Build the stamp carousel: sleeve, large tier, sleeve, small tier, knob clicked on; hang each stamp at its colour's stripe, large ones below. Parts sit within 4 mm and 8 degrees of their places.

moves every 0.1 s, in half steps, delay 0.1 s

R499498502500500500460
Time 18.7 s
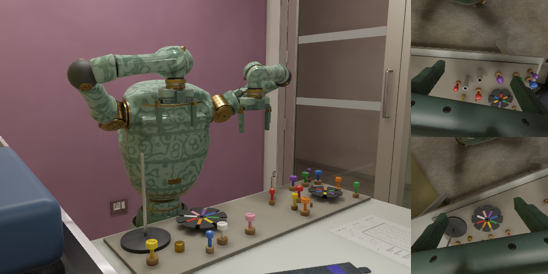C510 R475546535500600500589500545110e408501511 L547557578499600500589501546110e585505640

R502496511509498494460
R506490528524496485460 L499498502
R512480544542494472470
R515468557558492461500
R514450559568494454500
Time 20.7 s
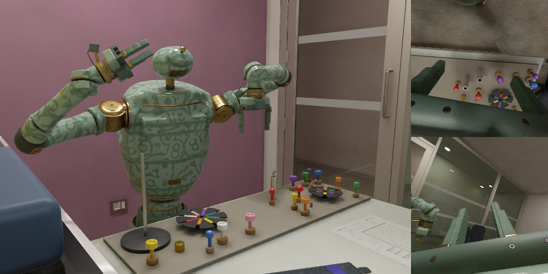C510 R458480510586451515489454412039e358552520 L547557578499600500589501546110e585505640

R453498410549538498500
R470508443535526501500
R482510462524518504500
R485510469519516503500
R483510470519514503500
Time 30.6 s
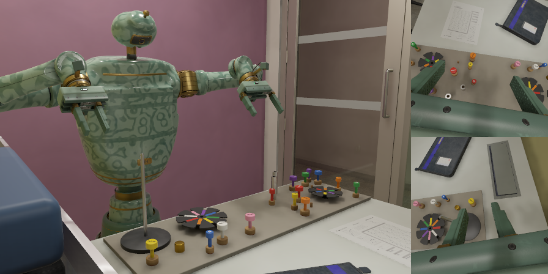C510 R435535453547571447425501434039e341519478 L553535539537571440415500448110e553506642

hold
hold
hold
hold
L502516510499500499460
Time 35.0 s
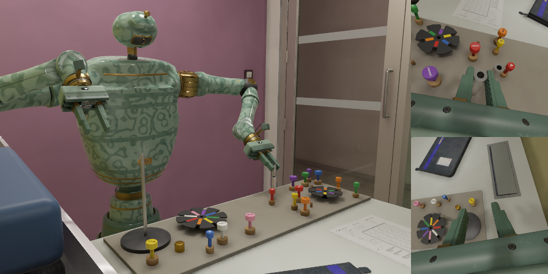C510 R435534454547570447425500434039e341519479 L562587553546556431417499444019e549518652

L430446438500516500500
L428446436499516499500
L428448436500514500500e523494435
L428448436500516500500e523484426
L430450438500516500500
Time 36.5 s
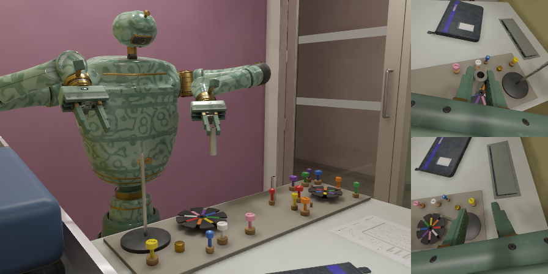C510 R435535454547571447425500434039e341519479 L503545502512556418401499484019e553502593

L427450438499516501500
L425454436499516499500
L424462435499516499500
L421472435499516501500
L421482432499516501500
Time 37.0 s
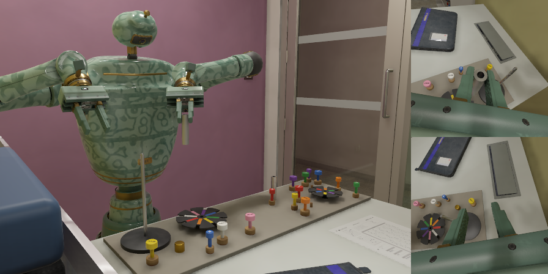C510 R435535454547571447425500434039e341519479 L482533484500556417400499499019e542493574

L419488431499516499500
L421494432499516499500
L425498436499516501500
L442498451499512501500
L463498467499508499500
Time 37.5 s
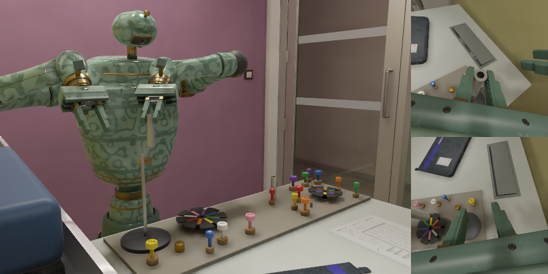C510 R435535454547571447425500434039e341519479 L461531466488556418401498514019e526493557

L482500484
L496500496
L501500501499500501500
hold
hold
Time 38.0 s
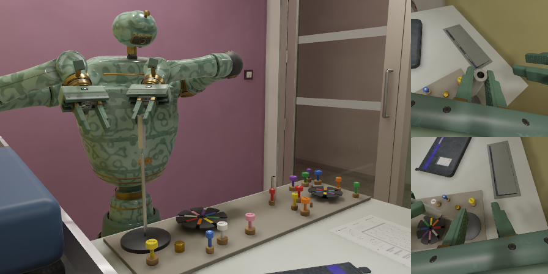C510 R435535454547571447425501434039e341519479 L457531463486556418401499516019e522494553

L499508501
L499516501
L499520501499500501500
L500518503
L501516501
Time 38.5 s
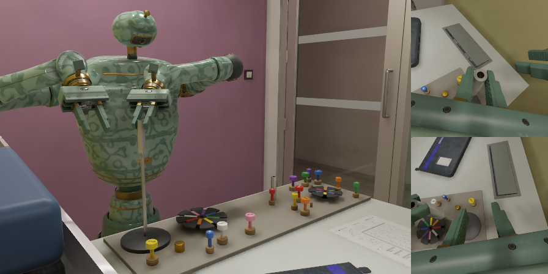C510 R435535454547571447425501434039e341519479 L457535463486555418401498516019e522496553

L500514500
hold
L500502500
hold
hold
L501522501
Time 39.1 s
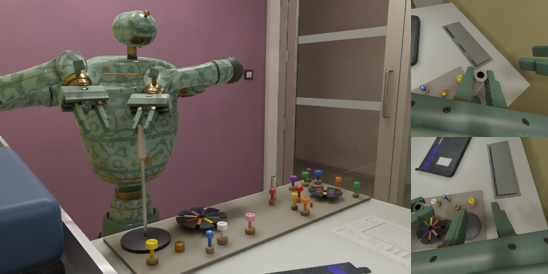C510 R435535454547571447425501434039e341519479 L457537463486555418401498516019e522498552

L501546501
L500566500
L500574500
L501580501
L501580501
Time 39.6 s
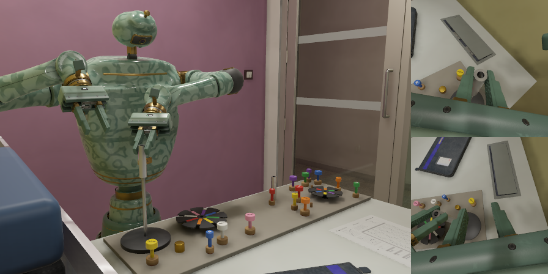C510 R435535454547571447425501434039e341519479 L457553463486555418401498516019e522508551

L501582501
L501582501
L501582501
L500580503
L500578503499500499500
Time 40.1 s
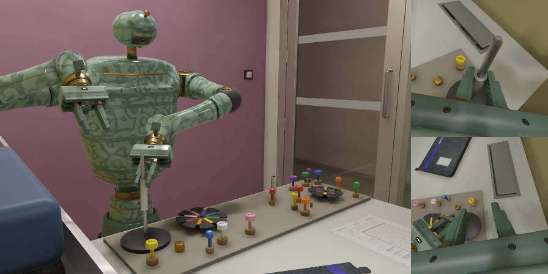C510 R435535454547571447425501434039e341519479 L457575463486555418401498516019e521524551

L499572501
L500558503
L500540503
L500522500
L500510500
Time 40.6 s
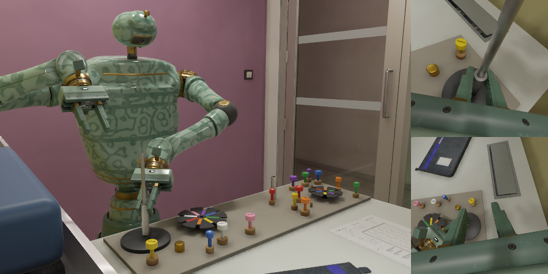C510 R435535454547571447425501434039e341519479 L457591463486554417401498516019e517536553

hold
L500500503500500500514
hold
hold
hold
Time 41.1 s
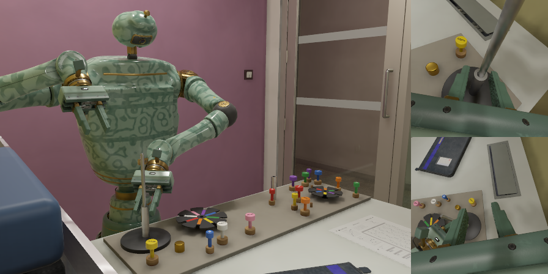C510 R435535454547571447425501434039e341519479 L457592463486555417401498516033e517537553

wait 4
L499498501
hold
hold
L500498500
hold
L500496503
L503486521
L509478541500500500540
L528482562504500501540
L549492578508500499540
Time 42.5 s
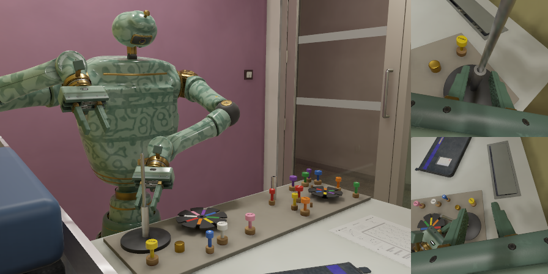C510 R435535454547571447425501434039e341519479 L458589468486555417401498516045e521536555

L563506583513500498529
L570518581515500498500
L571524579515500498500
L573524581515500498500
L574522579515500498500
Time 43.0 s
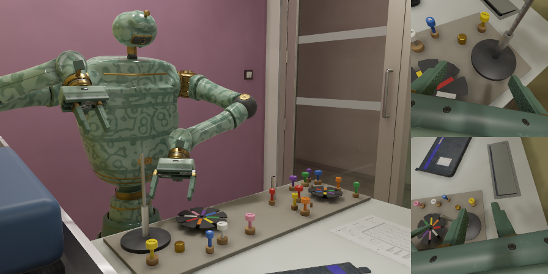C510 R435535454547571447425501434039e341519479 L474591489487564424401498516103e538531569

L574522579517500499500
L573522578518500497500
L568522574515500498500
L555518559513500498500
L536512540
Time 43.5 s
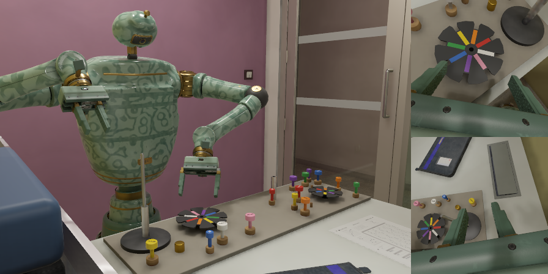C510 R435535454547571447425501434039e341519479 L494597510488574434401498516103e551524587

L520504520504500498500
hold
hold
hold
L498516487
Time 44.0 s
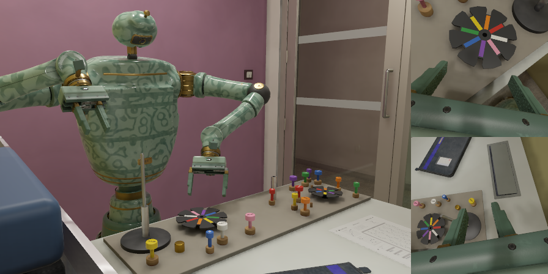C510 R435535454547571447425501434039e341519479 L499599515488576437401498516103e553522592

L494532473
L495540466
L495540466
L494534473
L496526480500500500500
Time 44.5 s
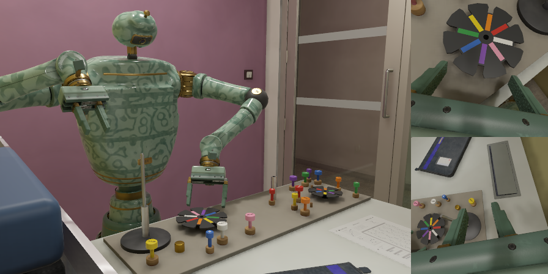C510 R435535454547571447425500434039e341519479 L498607508488577437401498516103e550528586

L498512490
hold
L500500500
L500500500500500500460
L500500500500500500460
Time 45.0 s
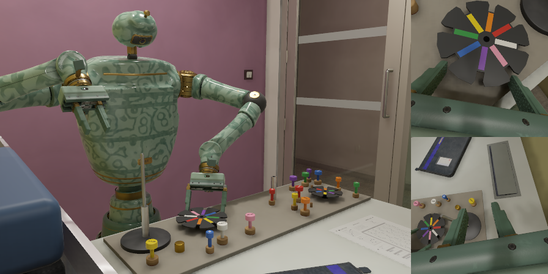C510 R435535454547571447425501434039e341519479 L497611506488577437401498516103e548530583

L500498503500500500460
L500498503500500500490
L500498500500500500490
L500498500500500500490
hold
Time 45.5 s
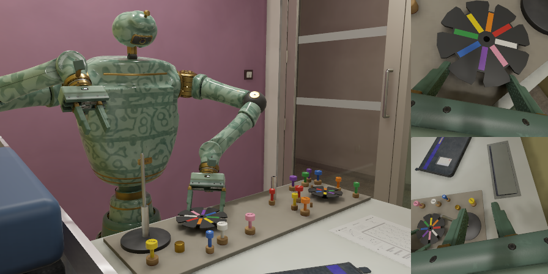C510 R435535454547571447425501434039e341519479 L497611506488577437401498516094e548530583

hold
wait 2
L497478497
L495454493500502500500
L489430485500504500500
L483414477500508500500
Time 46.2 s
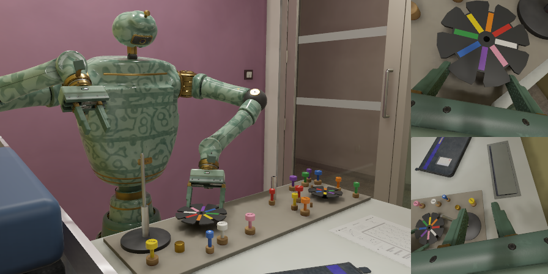C510 R435535454547571447425500434039e341519479 L497606505488577437401498516094e548526583

L480406471500508500500
L477404472500508500500
L480404471500508500500
L480404471499508501500
L478404470499508501500
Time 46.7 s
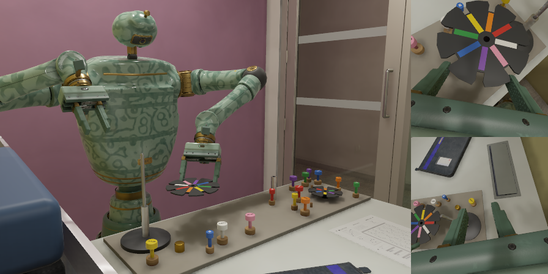C510 R435535454547571447425500434039e341519479 L492581498483577439403498523094e546504576

L477404472500510500500
L479406473499510499500
L480410474497508500500
L486430480
L491452486500504500500
